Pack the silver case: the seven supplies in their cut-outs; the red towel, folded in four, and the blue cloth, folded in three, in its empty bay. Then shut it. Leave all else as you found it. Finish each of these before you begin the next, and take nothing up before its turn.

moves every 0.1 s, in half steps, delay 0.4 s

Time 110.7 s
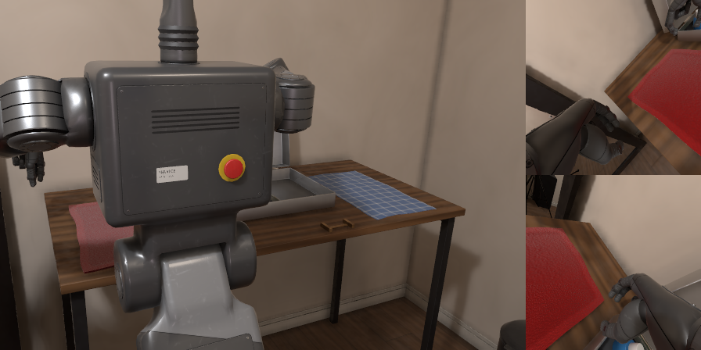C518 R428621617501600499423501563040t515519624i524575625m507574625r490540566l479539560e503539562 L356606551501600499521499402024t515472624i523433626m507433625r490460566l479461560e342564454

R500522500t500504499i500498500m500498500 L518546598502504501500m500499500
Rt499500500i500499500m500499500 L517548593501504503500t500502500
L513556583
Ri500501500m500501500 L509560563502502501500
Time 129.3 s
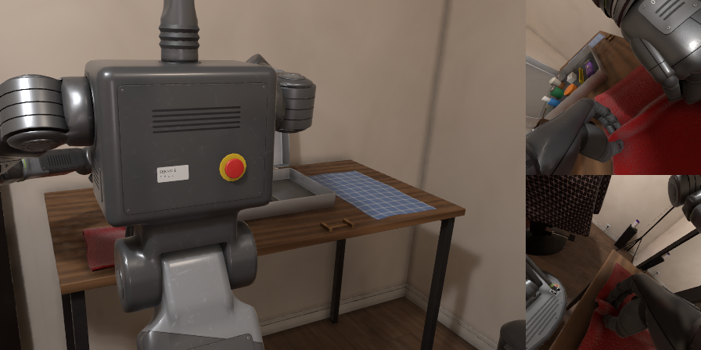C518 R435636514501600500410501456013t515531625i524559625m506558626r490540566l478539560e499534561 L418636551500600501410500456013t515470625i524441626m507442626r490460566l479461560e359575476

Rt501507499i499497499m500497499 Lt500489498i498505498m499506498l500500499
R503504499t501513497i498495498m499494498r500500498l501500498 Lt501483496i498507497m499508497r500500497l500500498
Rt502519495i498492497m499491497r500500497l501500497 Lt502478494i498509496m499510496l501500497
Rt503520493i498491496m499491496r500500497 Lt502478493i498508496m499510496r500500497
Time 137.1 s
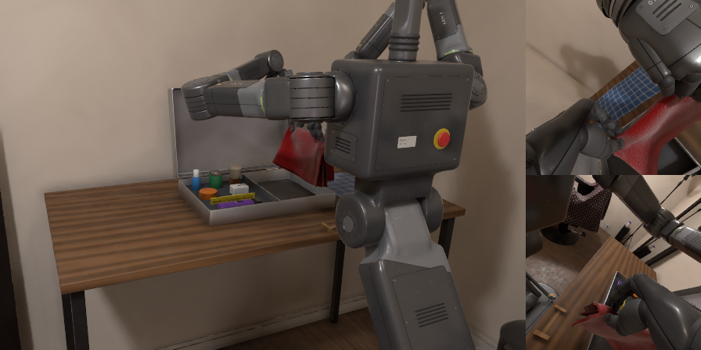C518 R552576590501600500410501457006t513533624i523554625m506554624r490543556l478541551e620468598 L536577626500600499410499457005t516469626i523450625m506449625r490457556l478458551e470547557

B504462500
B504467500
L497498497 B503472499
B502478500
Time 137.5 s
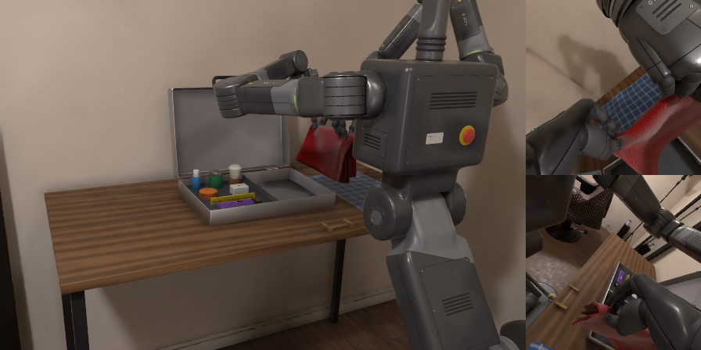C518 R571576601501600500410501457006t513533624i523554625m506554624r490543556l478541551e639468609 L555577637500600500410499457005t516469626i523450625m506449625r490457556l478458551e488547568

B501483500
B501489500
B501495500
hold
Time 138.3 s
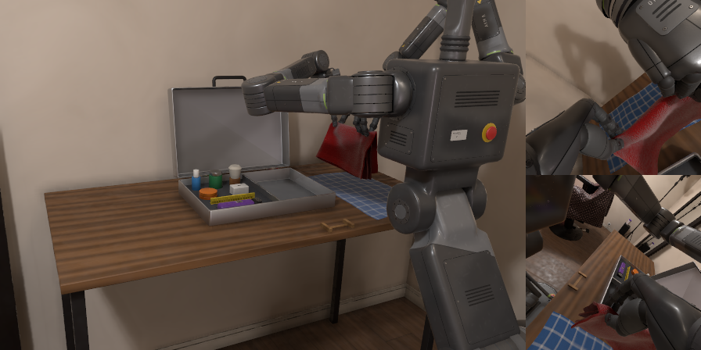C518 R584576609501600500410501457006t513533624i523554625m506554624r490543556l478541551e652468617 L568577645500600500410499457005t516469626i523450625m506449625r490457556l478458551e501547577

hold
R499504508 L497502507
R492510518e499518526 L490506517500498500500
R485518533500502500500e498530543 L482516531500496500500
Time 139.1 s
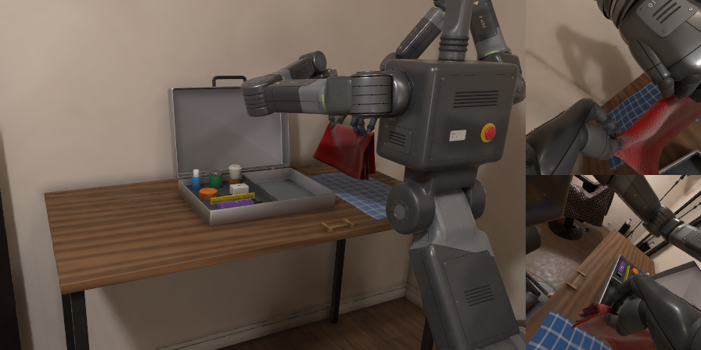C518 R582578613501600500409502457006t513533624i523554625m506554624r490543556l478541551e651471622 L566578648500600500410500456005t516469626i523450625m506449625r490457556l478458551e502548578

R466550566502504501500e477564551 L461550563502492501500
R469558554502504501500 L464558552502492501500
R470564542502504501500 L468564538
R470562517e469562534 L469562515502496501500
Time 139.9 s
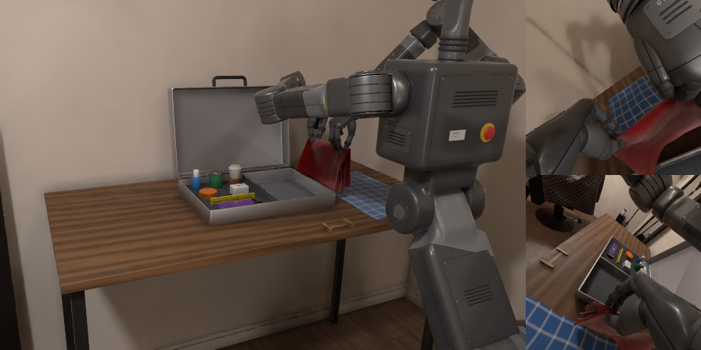C518 R569599635502600500407502463006t512533624i523554625m506554624r490543556l478541551e642494641 L551599670500600500415500448005t515469626i523450625m506449625r490457556l478458551e511556585

R449530473 L449530473
R451532474 L449530473
R451532474e453540492 L451532474
R451532472e456542491 L451532474
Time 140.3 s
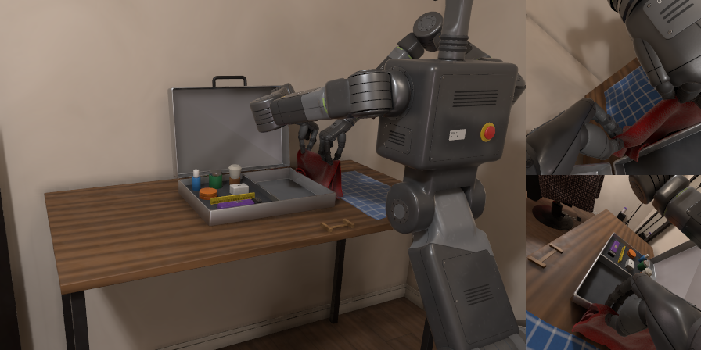C518 R560608631502600501407502463006t512533624i523554625m506554624r490543556l478541551e632502642 L542608666500600500415500447005t515469626i523450625m506449625r490457556l478458551e507560580

R451532472e458544490 L451532474e484506477
R451530472e457544488 L449532471
R451528474e458544486 L451528474
R452528474e460540482 L452528474
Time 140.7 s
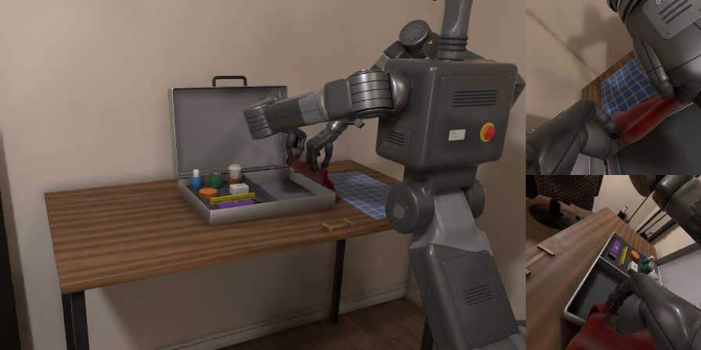C518 R549615625502600501407502463006t512533624i523554625m506554624r490543556l478541551e622509640 L532615661500600500415500447005t515469626i523450625m506449625r490457556l478458551e503564574

R454526475e459540479 L454524475
R458520477e467534481 L458522477
R461516478e471534482 L461516478
R463516479e472536483 L463516479
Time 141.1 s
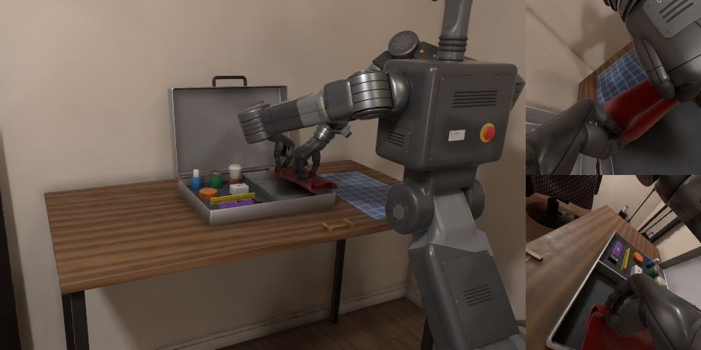C518 R539622620502600501407502463006t512533624i523554625m506554624r490543556l478541551e614518636 L521621655500600500415500447005t515469626i523450625m506449625r490457556l478458551e500565569

R467518481 L467518481
R476518485 L476518485
R485522489 L485520489
R492520494 L492520494
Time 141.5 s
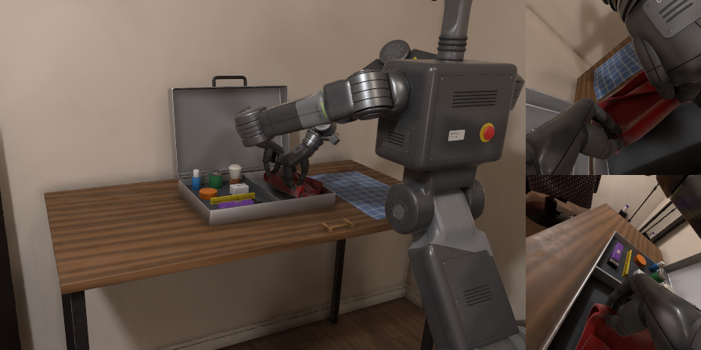C518 R530626616502600501407502463006t512533624i523554625m506554624r490543556l478541551e607524633 L512626651500600500415500447005t515469626i523450625m506449625r490457556l478458551e499566565

R497516497e499528502 L495516496t502476492
R501508498e502522505 L499508497
Rm500493497e501510503 L501504498
Rt504512497i499498499m500498499r500499502l500499501 Lt501483495i500502499m500502498r500501502l500501501
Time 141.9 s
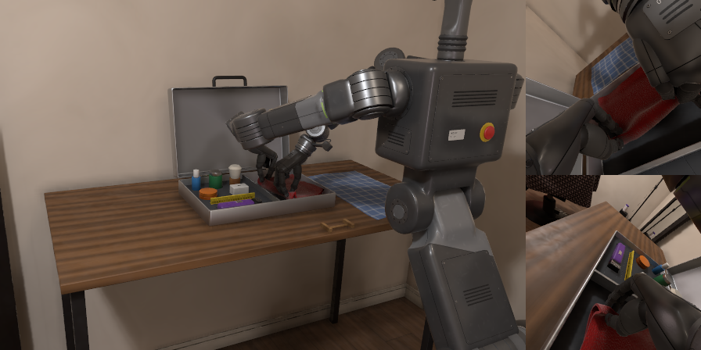C518 R525631613502600501407502463006t512533624i523554625m506554624r490543556l478541551e604530630 L508630649500600500415500447005t515469626i523451625m506449625r490457556l478458551e499568564

Rt503502499i500507500m500507500r500498506l501499503 Lt500495497i501490501m500491500r500501504l501501503
Rt503494500i500512500m500513501l501498507 Lt500503498i501483501m500484500r500502508l501502507
Rt502493500i500511500m500512501l500499505 Lt499505499i500483499m500485501l500501504
Rt502492500i500509500m500508500r500500502 Lt499506500i500485498m500488501
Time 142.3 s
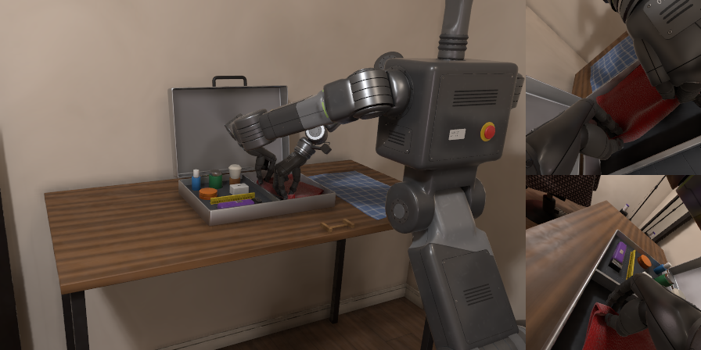C518 R525632613501600501407502463006t512533624i523554625m507554625r490542556l478541551e604532631 L508632648500600500415500447005t515470626i523451625m506449625r490458556l478458551e499569565

Rt501494500i500503500m500502500r500500502l500500502 Lt500503500i500490498m500491501r500500502l500500502
Rr500500502l501499502 Lm500493501r500500502
Rt501497500r500500502l501500502 L504496500i500496500
R502488501r500500502 L504488500i500498501l500500501
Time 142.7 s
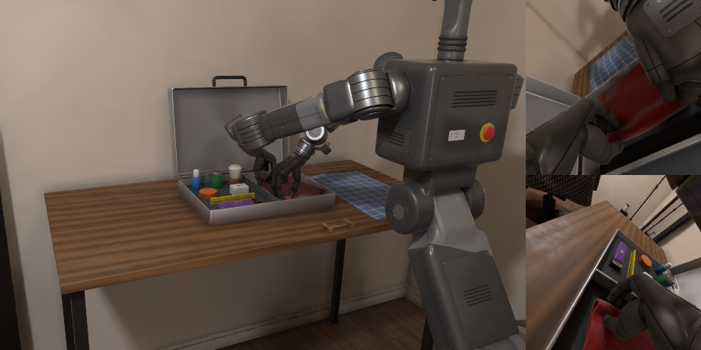C518 R525632613501600501407502463025t515527624i523567625m506568625r490541562l478539557e604532631 L507632648500600500415500447025t515473624i523434625m506434624r490460564l478460556e499569564

R502478501t500497501i500501500m500502500r500500502 L503478499t500498500i500494501m500497501l501501501
R503462499t500497501 L503462499t500493499i500499501m500502500r500500499l501500500
R503448497t499499500i500503500m500503500e508470506 L503448499t500503500i500502501m500501500r500501500l500500501
R503440499e514466508 L503440499r500501500
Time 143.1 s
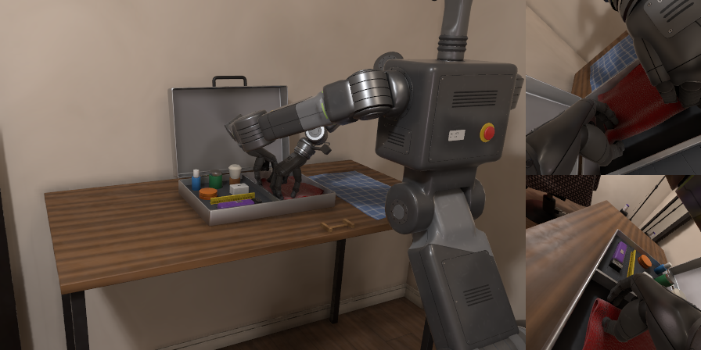C518 R525631613501600501407502463028t516524624i523568625m506568625r490541565l479539559e604531631 L508631649500600500415500447031t515474624i524427624m506429625r490460566l478460559e499568564

R503444499e517470510 L503442499t500507500i500503500m500499500r500500501l500500501
R503454499m500501500 L503452499t500503500
R502468501 L503468499
R503482499 L503484499
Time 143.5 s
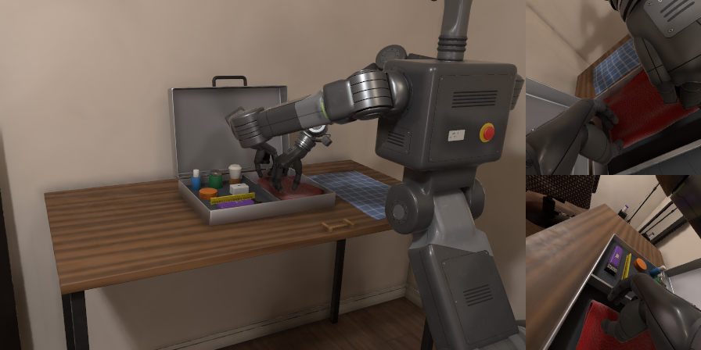C518 R525623613501600501407502463033t515522624i523570625m506571625r490541566l479539559e606525632 L508623649500600500415500447031t515474624i524427625m506429625r490460566l478461560e497565563

R503492499
L503496499
hold
hold
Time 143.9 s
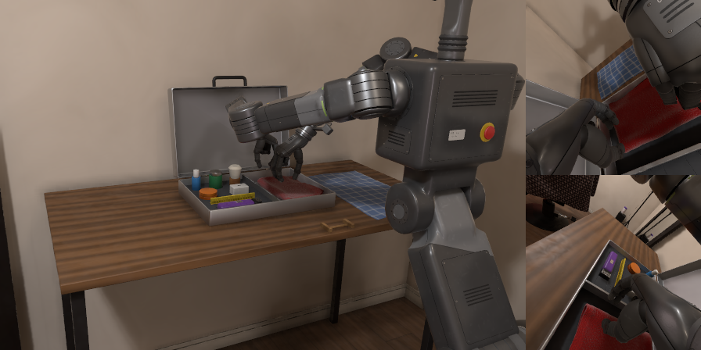C518 R525616613501600501407502463034t515522624i523571625m507571625r490541566l479539559e608520632 L508616649500600500415500447034t515477624i524429625m506429625r490460567l479461560e496562563

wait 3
R502498496499498502500
R499498493499496506500
R496498489500492511500
R493498486501490513500
R490498487502488516500
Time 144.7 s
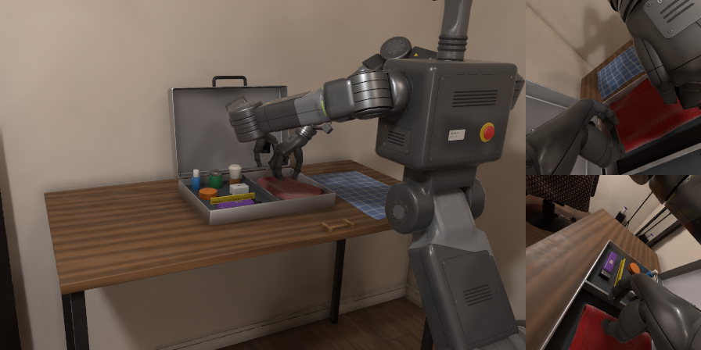C518 R525616613501600501407501462034t515522624i523571625m507571625r490541566l479539559e608521633 L508615649500600500415500447034t515477624i524429625m506429625r490460567l479461560e495562563

R489498484503486519500e508526512
R488496484503484523500e508528512
R486496483506484527500
R482492486507486529500
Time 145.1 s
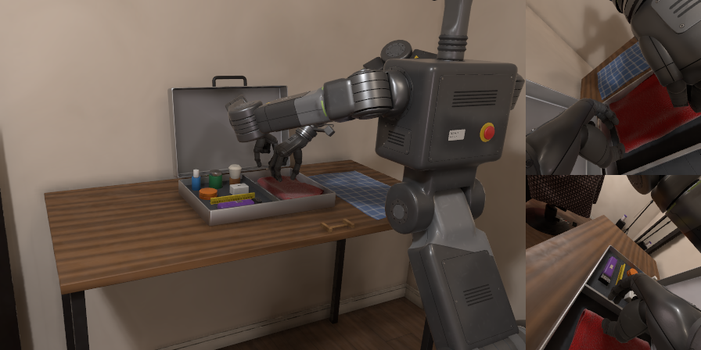C518 R523616611493600501410494456034t515522624i523571625m507571625r490541566l479539559e610524635 L508616649500600500415500447034t515477624i524429625m506429625r490460567l479461560e496562563

R481490489509488533500
R481490494512490536500
R483488499516490538500
R482484505519494537500e525550518
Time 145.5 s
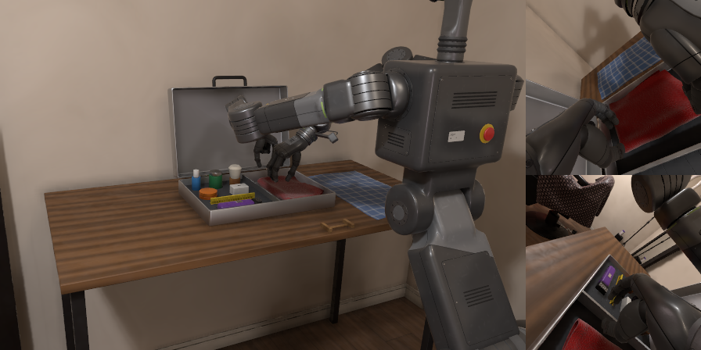C518 R519615608475597503418480447034t515522624i523571625m507571625r490541566l479539559e612529638 L508616649500600500415500447034t515477624i524429625m506429625r490460567l479461560e495563563

R484484511523498537500e528556517
R488484521526502536500e530558516
R493486530531506534500e531560514
R497486540534510531500e534560511
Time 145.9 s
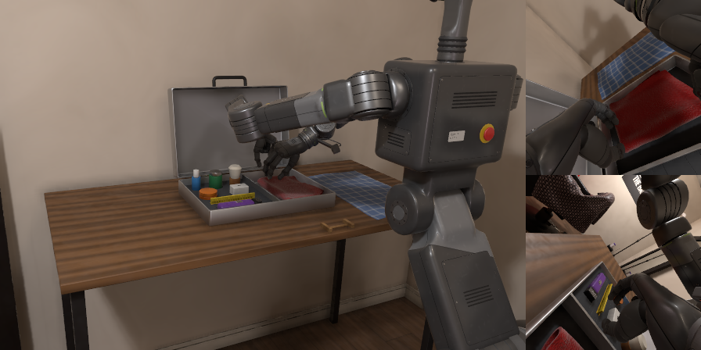C518 R514612608451587510428467439034t515522624i523571625m507571625r490541566l479539559e617538642 L508616649500600500415500447034t515477624i524429625m506429625r490460567l479461560e495562563

R505490548539514526500e540564509
R512492556542518523500e541566505
R520496564545520516500e540562503
R529500568546524510500e541560501
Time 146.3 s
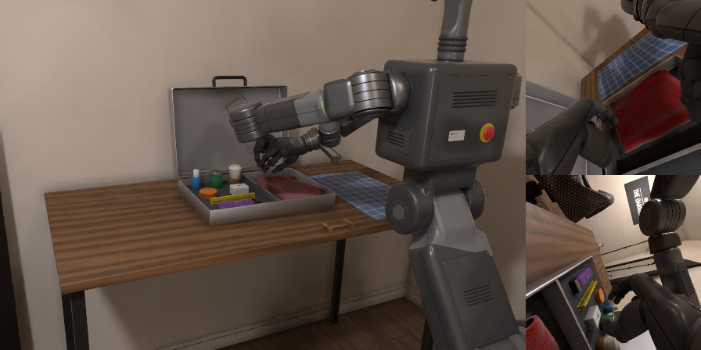C518 R511609615434570528434464434034t515522624i523571625m507571625r490541566l479539559e623550645 L508616649500600500415500447034t515477624i524429625m506429625r490460567l479461560e495562563

R541506575548526502500e545560498
R552512580546528494500e547558497
R564514592543534486500e550552496
R586512615528548475500e555542498
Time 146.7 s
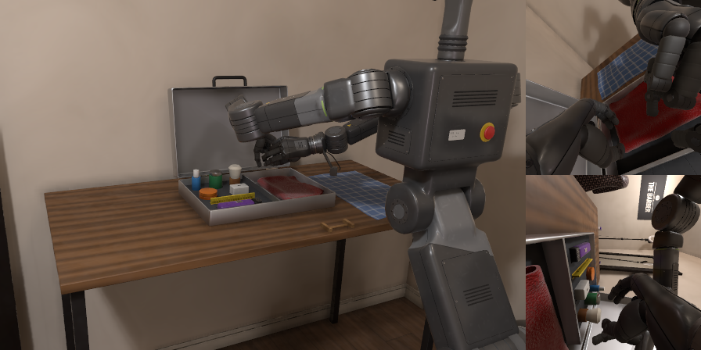C518 R514608628433549555428476435034t515522624i523571625m507571625r490541566l479539559e632562646 L508616649500600500415500447034t515477624i524429625m506429625r490460567l479461560e495562563

R593490629496560479500
R581464617462564492500e534472522
R560446590441562509500e516446527
R548436565435560517500e512438527
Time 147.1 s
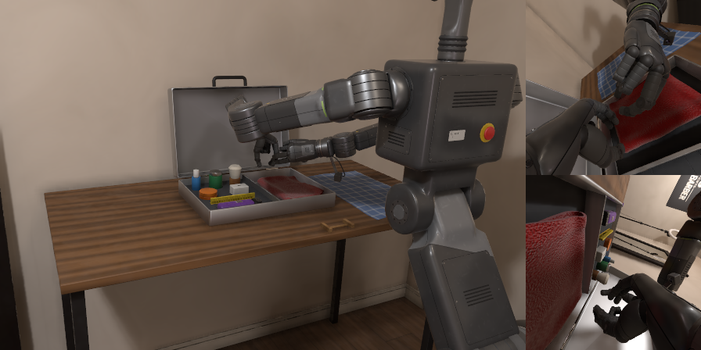C518 R527610649454536581413499451034t515522624i523571625m507571625r490541566l479539559e642572645 L508616649500600500415500447034t515477624i524429625m506429625r490460567l479461560e495562563

R544432548437558518500e509436524
R543432530442552518500e510438522
R540432518444548517500e512440518
R539436506450544515500e511446514
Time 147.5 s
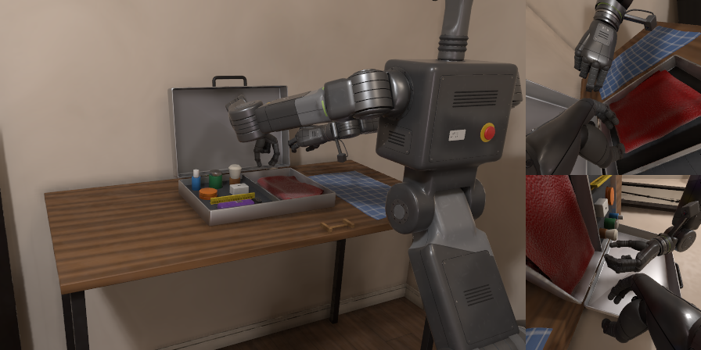C518 R542603669489564576401489494034t515522624i523571625m507571625r490541566l479539559e648564650 L508615649500600500415500447034t515477624i524429625m506429625r490460567l479461560e495562563

R536436498453542512500e510448511
R533438491458538512500e511452509
R530442487460532511500e510460507
R529446484465528509500e511462505
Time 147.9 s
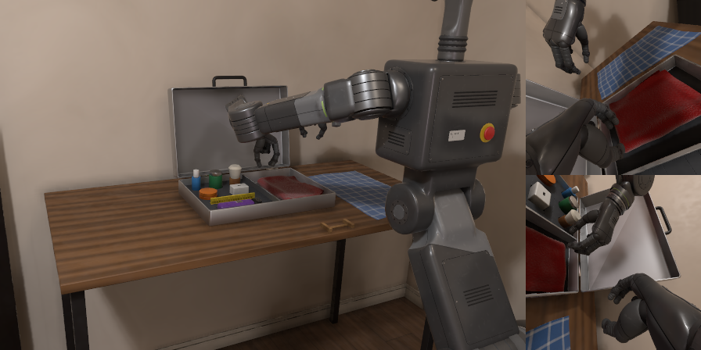C518 R551591672502588547407484534034t515522624i523571625m507571625r490541566l479539559e651552654 L508615649500600500415500447034t515477624i524429625m506429625r490460567l479461560e495562563

R525450483469524506500e509464504
R523456482474520504500e505470502
R521462483479518504500e510476502
R515468485483514503500e508480501
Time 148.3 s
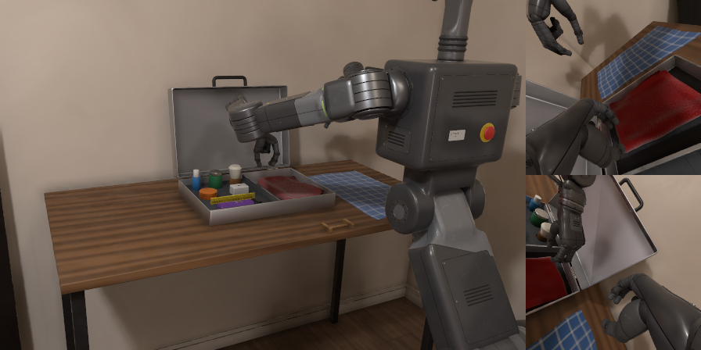C518 R556580669503598520419491558034t515522624i523571625m507571625r490541566l479539559e654544656 L508615649500600500415500447034t515477624i524429625m506429625r490460567l479461560e495562563

R512476488486510502500e506484501
R509482491491506500500
R507490494496504500500
hold
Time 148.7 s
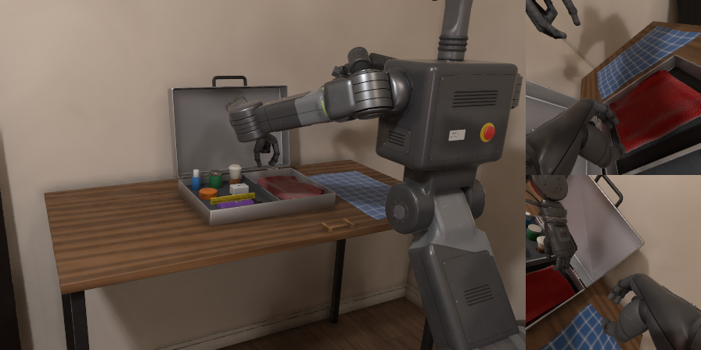C518 R560573665501600504428498569034t515522624i523571625m507571625r490541566l479539559e655538656 L508616649500600500415500447034t515477624i524429625m506429625r490460567l479461560e495562563

hold
R508506506 L515498505500494500500
R516518518m500499500 L531500514500484500500
R527536534 L555504524499474502500
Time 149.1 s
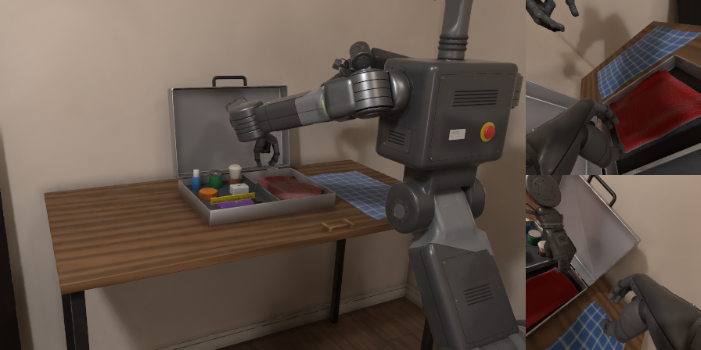C518 R561570664501600499430501571034t515522624i523571625m507571625r490541566l479539559e656537656 L508616649500600500415500447034t515477624i524429625m506429625r490460567l479461560e496562563

R536550547 L572504534499466502500
R545562555t500501500 L585506540500460500500e509504515
R549568561t500499500 L585506540500458500500e511500520
R548570563t500501500 L583506539500458500500e515500526
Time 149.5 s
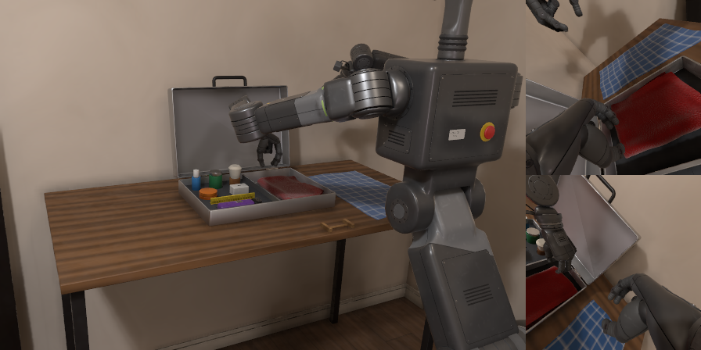C518 R563574667501600499430501571033t515522624i523571625m507571625r490541566l479539559e659539656 L513616651499600500421499439034t515477624i524429625m506429625r490460567l479461560e496563563

R548570563t500499500 L583506539500458500500
R549570561500498500500t500504499i500498499m500497499 L581506539500458500500
R548570563t500501500i500499500m500499500e535526491 L583504539500458500500
R548570563t500503500i500499500m500498500e526524492 L583506539500458500500
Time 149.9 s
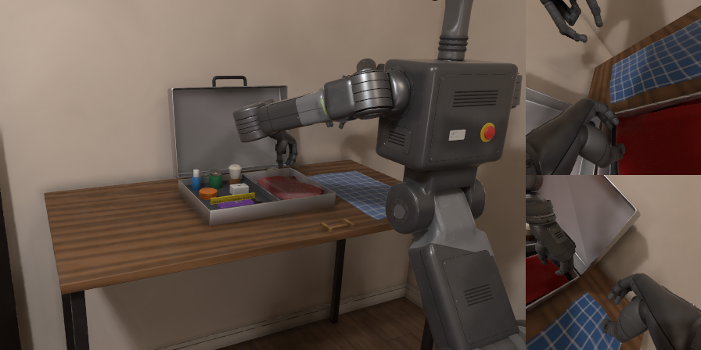C518 R572588680501600499430502571033t515522624i523571625m506571625r490541566l479539559e668546656 L529618660499600499441499419034t515477624i524429625m506429625r490460567l479461560e498563566

R548570563t500500501m500501501e521524492 L581508540502458501500r500500499
R547572562t500503500i500499500m500499500 L566510543502458501500t500496500i500502500m500502500l500500499
R547570562t500499500i500501500m500500499 L549512548500458500500t500499500i500501500m500501500
R547570562i501500500m500500499 L523516556500458500500t500497500i500501500m500502500
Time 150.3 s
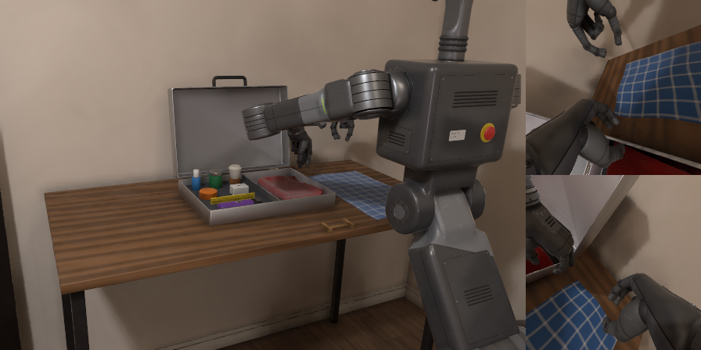C518 R582603693501600499429502571030t515524624i523570625m506569625r490541566l479539559e675552654 L546620668499600498466498406034t515477624i524429625m506429625r490460567l479461560e505564575

R544570559m500501500 L498522563500458500500t500501500m500501500
R535572549 L479536563500462500500t500497500i500502500m500502500
R525570533 L473548556502468501500t500501500i500501500m500500501l500500501
R514556517 L478548534502478501500m500499500
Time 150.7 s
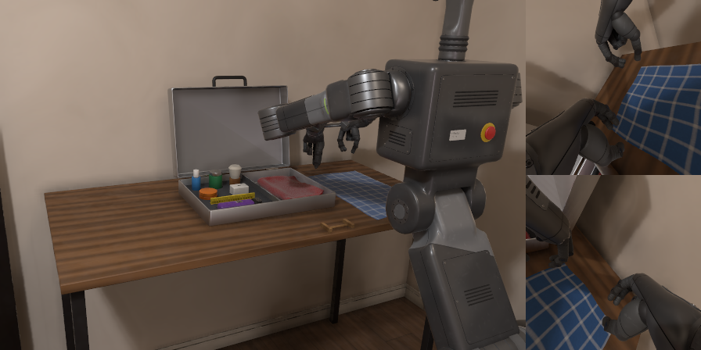C518 R592618706501600498429502571029t515525624i523570625m506569625r490541566l479539559e677558653 L556623679500600498495498400030t515475624i524430625m506430625r490460566l478461559e517567586

R505538504 L490540513m500499500
R500516500 L496522500
R499504497
L497498497
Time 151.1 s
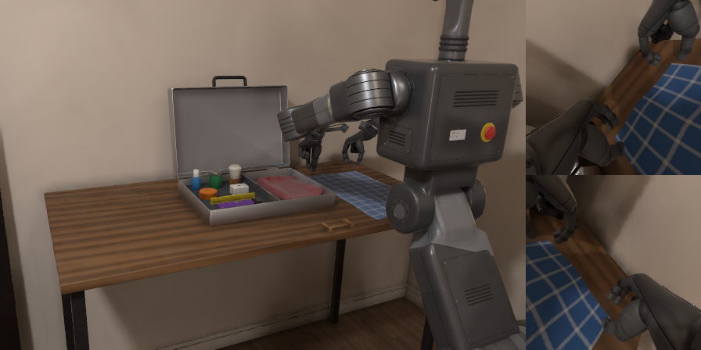C518 R597632714501600498429502571030t515524624i524570625m506569625r490541566l479539559e674564651 L553632690500600498517498402029t515475624i524431625m506431626r490460566l478461560e530569593

hold
hold
hold
hold
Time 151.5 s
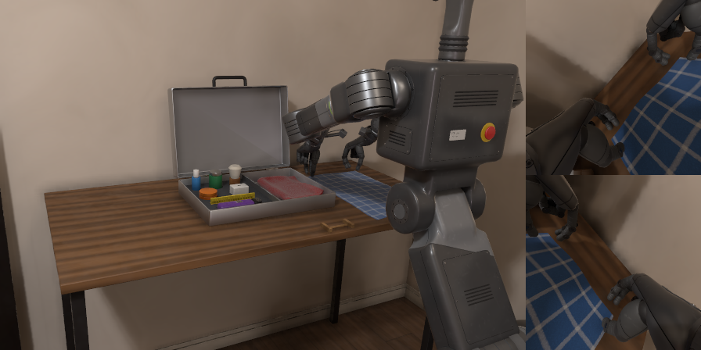C518 R597635715501600499429502571030t515524624i524570625m506569625r490541566l479539559e673565651 L552635690500600498518498402030t515476624i524431625m506430625r490460566l478461560e532570593

R498494495 L497496497
hold
L497496497
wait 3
R500500496500504500500 L499500497500502500500
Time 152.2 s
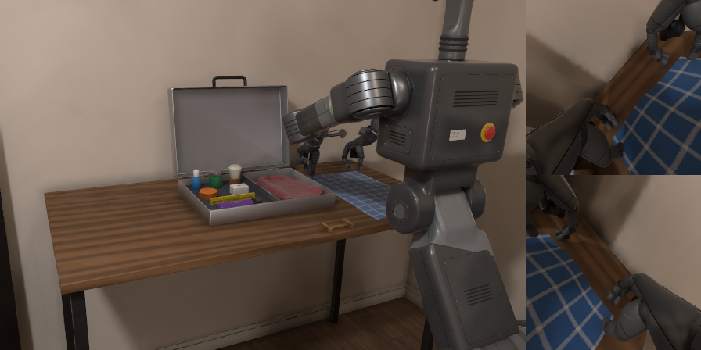C518 R597634714501600499429502571030t515524624i524570625m506569625r490541566l479539559e674565651 L552635690500600498518498402030t515476624i524431625m506430625r490460566l478461560e532570593

R501506494500508500500 L497506497501506498500
R501514492500510500500 L497512497501508498500
R501514494 L497516497
R500512496 L499514497
R499508497 L502510496
R499506497 L500508496
